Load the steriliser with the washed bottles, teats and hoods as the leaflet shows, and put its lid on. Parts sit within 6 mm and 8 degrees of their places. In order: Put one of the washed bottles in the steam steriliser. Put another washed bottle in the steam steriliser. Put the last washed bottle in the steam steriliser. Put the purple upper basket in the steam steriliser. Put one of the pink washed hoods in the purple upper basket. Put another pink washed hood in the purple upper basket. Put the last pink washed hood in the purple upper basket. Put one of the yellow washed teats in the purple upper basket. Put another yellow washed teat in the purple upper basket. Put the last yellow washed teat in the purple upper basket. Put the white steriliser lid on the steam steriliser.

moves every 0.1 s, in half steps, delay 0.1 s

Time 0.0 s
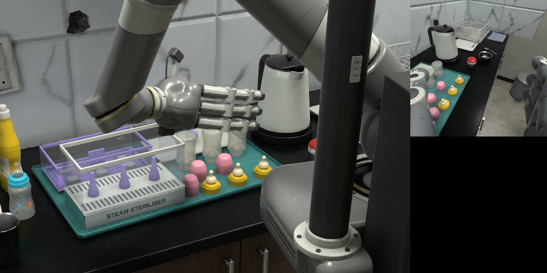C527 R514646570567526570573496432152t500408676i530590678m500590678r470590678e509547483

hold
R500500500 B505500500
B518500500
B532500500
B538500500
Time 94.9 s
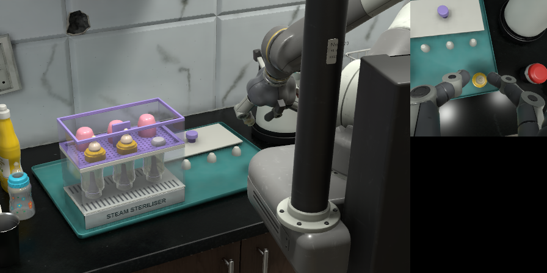C527 R541684631488582556595493531026t500474676i530624657m500523678r470625657e624568564

R514570508
R506552501
R498526499
R498508499
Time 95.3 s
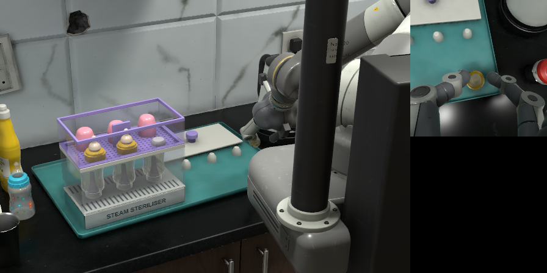C527 R545700633488582556595493531026t500474676i530624657m500523678r470625657e628583569

hold
hold
R500516500500498500500
R498532499
R500540500e508544511
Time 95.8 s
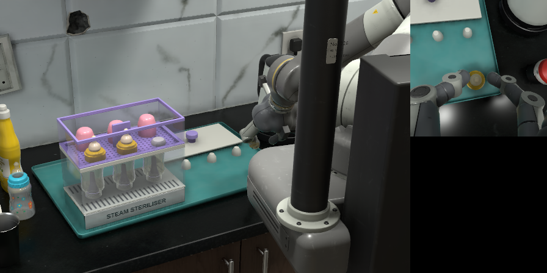C527 R545702633488582556595493531026t500474676i530624657m500523678r470625657e628585569

R500542500502500501500t500505499m500496500
R500538500t500506499
R500530500t500505500m500496500
R500518500t500505500m500496500
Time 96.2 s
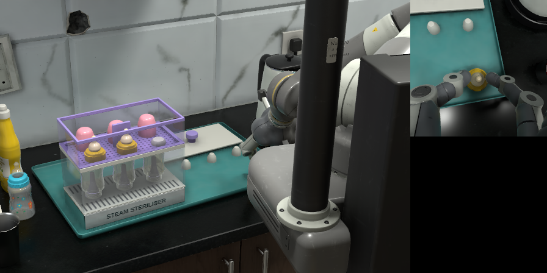C527 R545711633487582556595493532020t500477676i530624657m500521678r470625657e629594572

Rt500504500m500496500
Rt500505500m500496500
Rt500505500m500496500
Rt500504500m500495500
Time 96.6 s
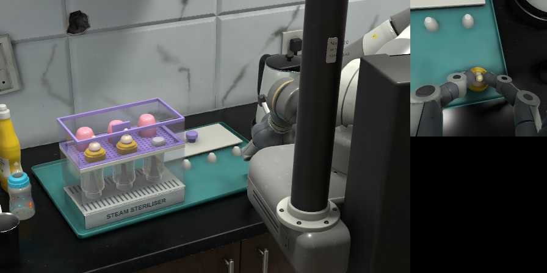C527 R545713633487581556595493532010t500482676i530624657m500516678r470625657e629596572

Rt500501500m500498500
R500494500t500502499i500496504m500496498r500495504
R500474500i500494505r500493506
R498446499t500504499i500493506m500494498r500493506e499450486
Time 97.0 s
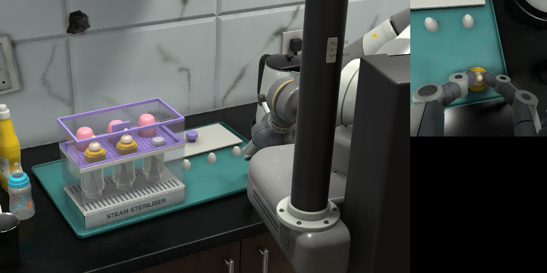C527 R545712633487581557595493532008t500484676i530624658m500515678r470624658e629595572

R496420495i500494505r500493505e493426478
R489402492i500494505r500493505e485408474
R476396490499500497500e471400473
R466398484i500499501r500497503e460402472
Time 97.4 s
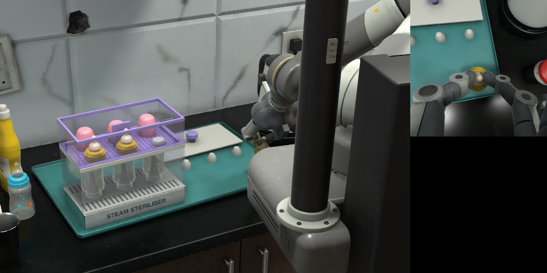C527 R544696632487581557595493531007t500485676i530616664m500515678r470614665e628580568

R450404478499500497500e451408474
R442410473497500496500i500502498r500498501e442416478
R431420468497500496500r500501499e434426483
R422430463498500495500e430438487
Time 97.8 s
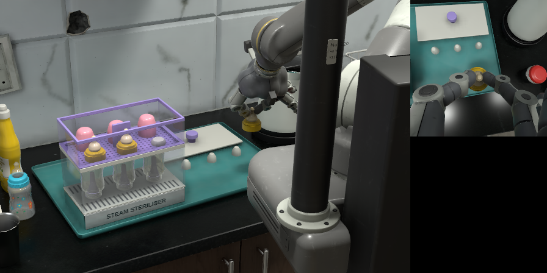C527 R536677629488582557595492531007t500485676i530615665m500515678r470612667e617560562

R415440459498500495500i500504497r500499500e422450493
R409448458498500495500e420458496
R405456456498500495500e418466501
R406462455498500495500e416474500
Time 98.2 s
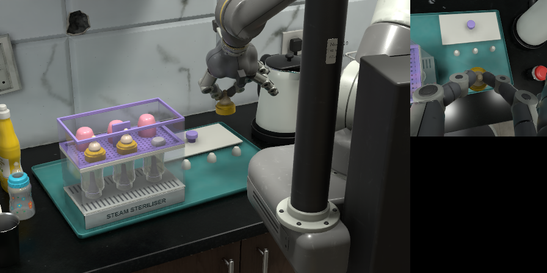C527 R519662620491583556594489531007t500485676i530612667m500515678r470611667e601548560

R405464454498500495500e416478500
R405466454498500495500e415486502
R406472455498500495500e419492502
R412480457497498496500e421498503
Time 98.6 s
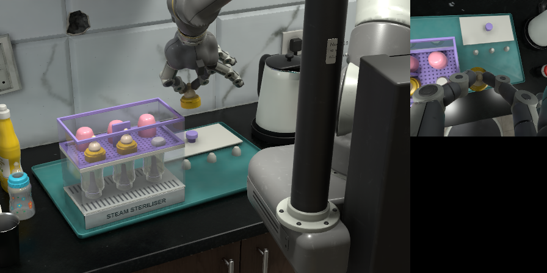C527 R495653609495584555594485531007t500485676i530615665m500515678r470610668e582544560

R432492466497500496500e438504506
R455504478
R479506489
hold
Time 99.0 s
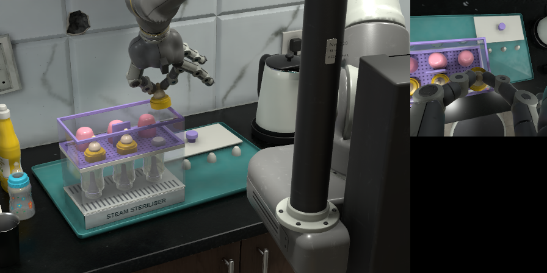C527 R480651601498584553593483531007t500485676i530615665m500515678r470610668e568544561

hold
R502500501500498500500
hold
hold
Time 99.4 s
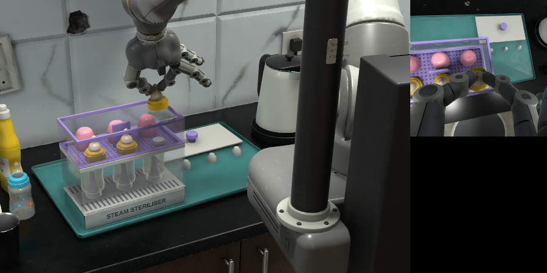C527 R479651601497584554593483532007t500485676i530615665m500515678r470610668e567544561

R500522500
R498546499
R497562501e478532529
R500566500e479538532
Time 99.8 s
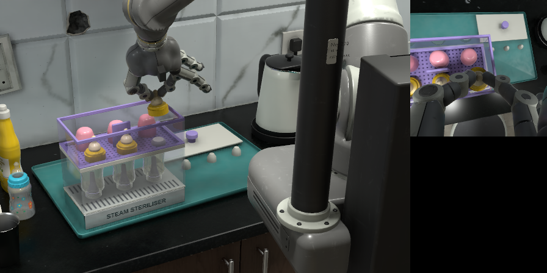C527 R479656601497584553593483532007t500485676i530615665m500515678r470610668e565547563

R501558498e480532525
R501544498502500501500e483524518
R500530500e489518512
R500522500500500500500e493514510
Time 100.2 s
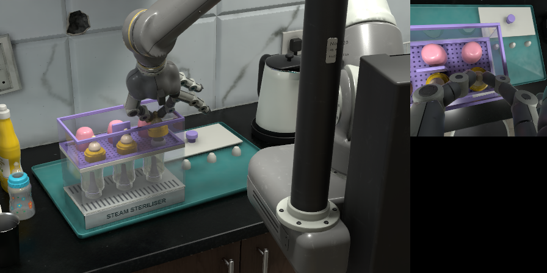C527 R479669601498584554593482531007t500485676i530615665m500515678r470610668e561553569

R500518500
R501516498
R501510498
hold
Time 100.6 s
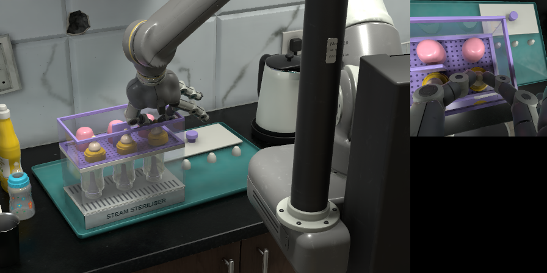C527 R479673601498584554593482532007t500485676i530615665m500515678r470610668e559556571

R502500501
hold
hold
hold
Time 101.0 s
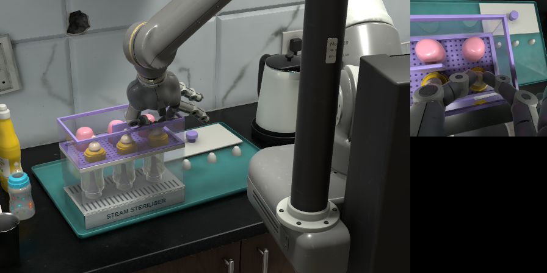C527 R479674601498584554593482532007t500485676i530615665m500515678r470610668e559556571

Rt500502499i500501499m500497499
R500498500t500500499i500501500m500499500
R500496500t500498500m500502500
Rt500497500i500501499m500503500
Rt500496500m500504499
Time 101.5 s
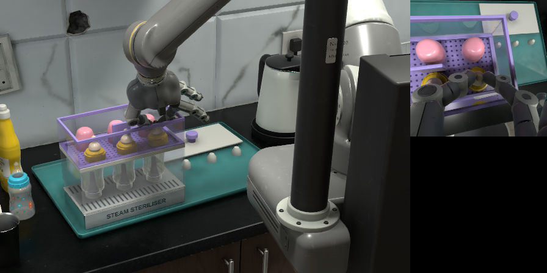C527 R479673601498584554593482532009t500484676i530614666m500516679r470610668e560556571

Rt500496500m500503500r500502499
Ri500505496m500501500r500508495
Rt500499500i500507494r500510493
Ri500508494r500509493
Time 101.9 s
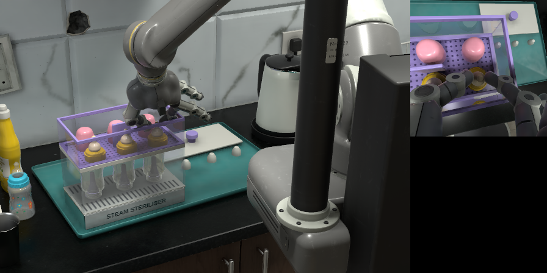C527 R479673601498584554593482531016t500479676i530617663m500519678r470615665e560556571

R500496500r500506495
R500478500
R502458501
R505444512i500501499r500502499e526474482
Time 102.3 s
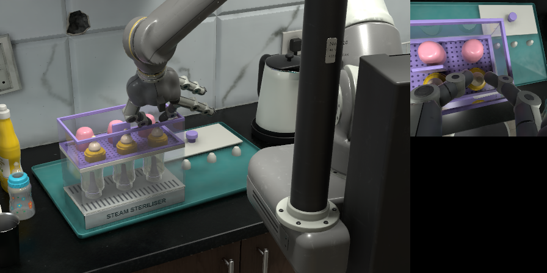C527 R479671601498584554593482531016t500479676i530623659m500519678r470622659e560555570

R507440529e536480488
R514456562496500503500i500501499r500501499e545496501
R523476589495500502500t500496500i500501499m500503500r500501499e550516517
R527494603495500502500t500488500m500512500e548532528
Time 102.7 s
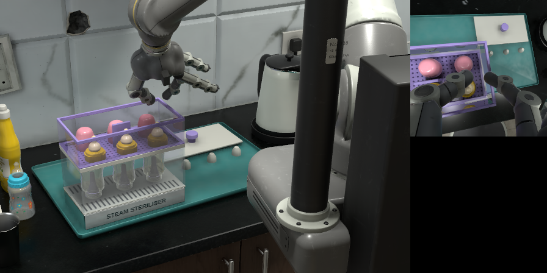C527 R481659610497585553593484532016t500479676i530624657m500519678r470623659e568550567

R528504605495500504500t500485500m500515500r500503497e543538530
R527510603495500504500e538542531
R528514601496498503500e532546533
R528520601496498503500e528552533
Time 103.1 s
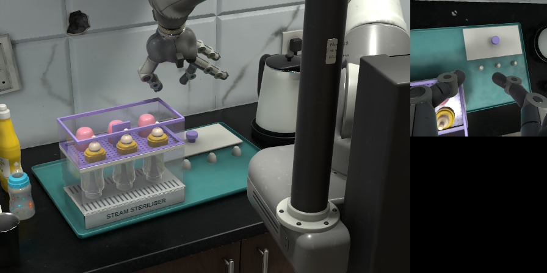C527 R487660633495587549594487533044t500466676i530624657m500533678r470623659e577559574

R526526600497500505500e522556532
R526534596497500505500e517560532
R524544590498500504500e511566531
R521560584498500504500
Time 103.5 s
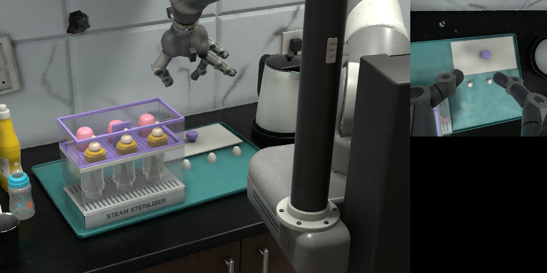C527 R493667655493589545594490534047t500464676i530624657m500534678r470622659e582571581

R517572575
R515582560499498502500
R511590547
R507596533501500503500e492570519
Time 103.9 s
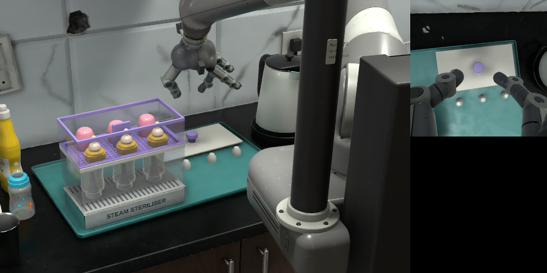C527 R497683670492590543593492535047t500464676i530624657m500534678r470622659e581587587

R503592520e492566516
R502576508e493548510
R500552500e494534506
R496526498e496518503
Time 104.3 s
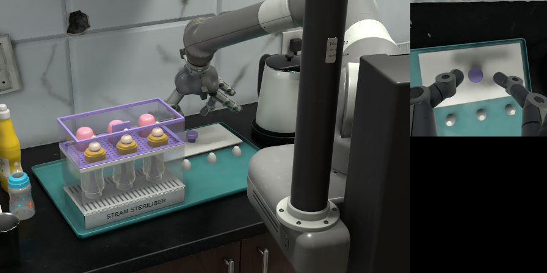C527 R498701674491590543594493535047t500464676i530624657m500534678r470622659e579601591

R498508499e497504501
Re497498501
hold
R500504500
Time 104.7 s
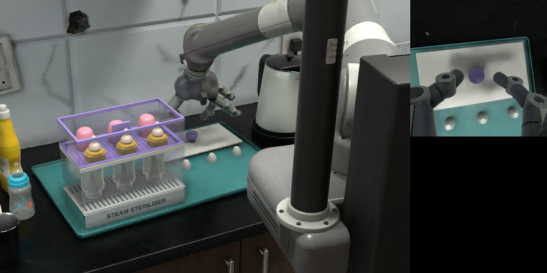C527 R498703674491590543594493534047t500464676i530624657m500534678r470622659e578603591

R500518500
R498532499
R498540499
R499540497t500505500m500495500r500502498
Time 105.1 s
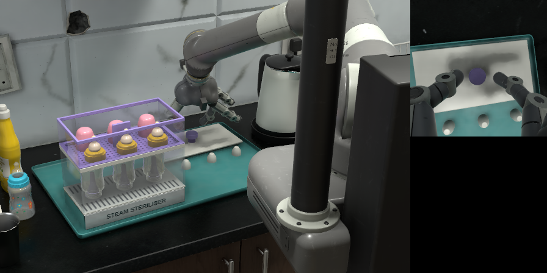C527 R498707674491590543594493534047t500464676i530624657m500534678r470622659e578605591

R501538498t500506500m500494500
R502532501500500500500t500506500m500494500
R500518500t500506500m500494500r500503497
Rt500506500m500494500
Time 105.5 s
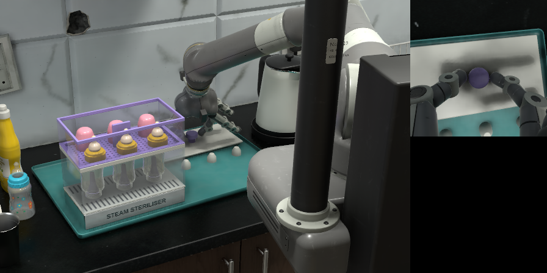C527 R498716674491590543594493534036t500469676i530624657m500528678r470621660e576610592

Rt500506500m500494500
Rt500506500m500499500
Rt500503499i500499501m500494498r500503497
Rt500505498i500494505m500489496r500499500
R502496501i500493506m500488496r500495504
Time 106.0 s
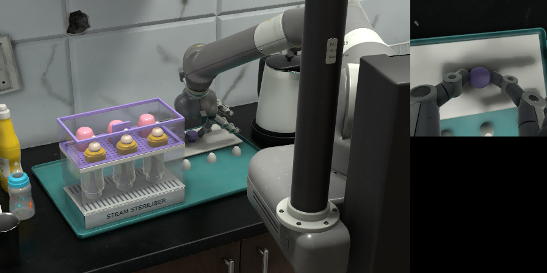C527 R498716674491590543594493535030t500474677i530624657m500527679r470621661e576610592

R500476500t500507498i500492506m500488497r500494505
R500450500i500492506r500495504
R499424497i500492506m500489497r500496503e516458495
R499406497i500492505e517450493
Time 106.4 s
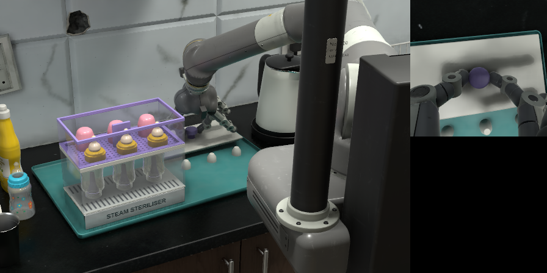C527 R498711674491590543594493535028t500473676i530615664m500525679r470612667e576606591

R498396492i500492505r500497502e515438490
R493390487i500492505e511436488
R489390478i500492505
R486392472i500492504
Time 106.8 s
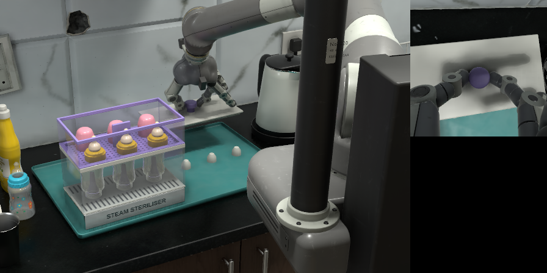C527 R497689672491589544594493534028t500474676i530605671m500525679r470608670e580594589

R480398462500500500500
R474404450i500495502r500499501e503438477
R468414437499500502500e500440475
R463426428e494438472
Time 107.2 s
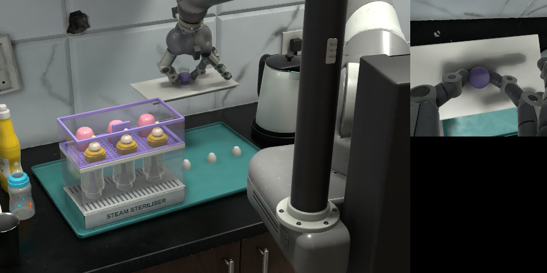C527 R493667664490589544594493534028t500474676i530597675m500525679r470608670e581579584

R458442417502500501500e487442473
R451456408
R452472404499500502500
R451484401499500502500
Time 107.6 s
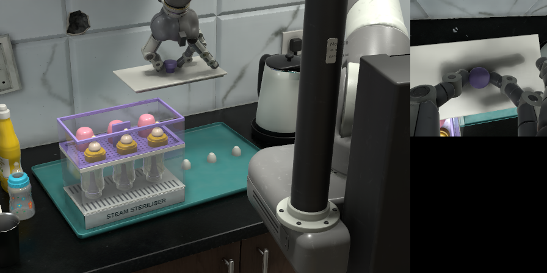C527 R484654646489588545594494534028t500474676i530596676m500525679r470606672e579566578

R451492401501500503500
R449494400e465468477
R449494400501500503500e461474479
R451496401e458474477
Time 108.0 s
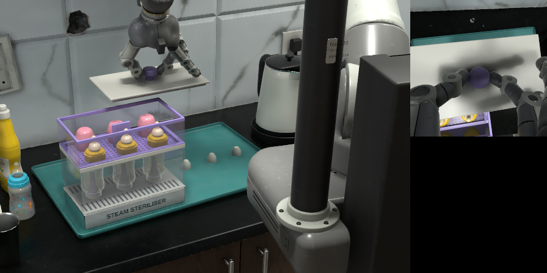C527 R473651624487588546594496534028t500474676i530596676m500525679r470606672e572557572

R452500404e453478477
R455506410502500501500e454484480
R466514432
R481518456499500502500
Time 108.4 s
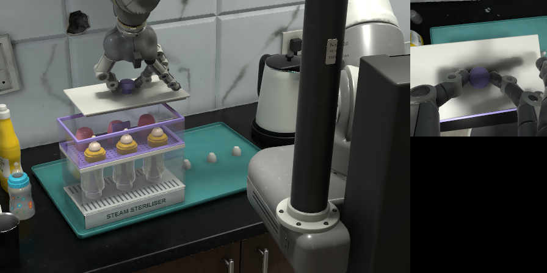C527 R462651603486587547594497534028t500474676i530596676m500525679r470606672e562552567

R491512479
hold
hold
hold
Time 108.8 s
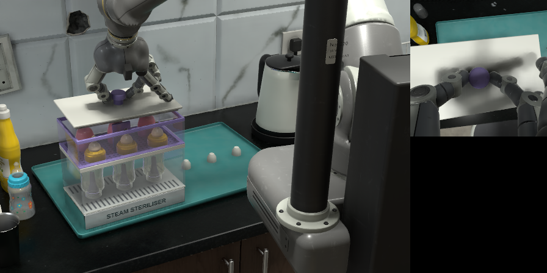C527 R459654597486587547594497534028t500474676i530596676m500525679r470606672e558551567

R500512500
R502526501
R503526499
R505516498
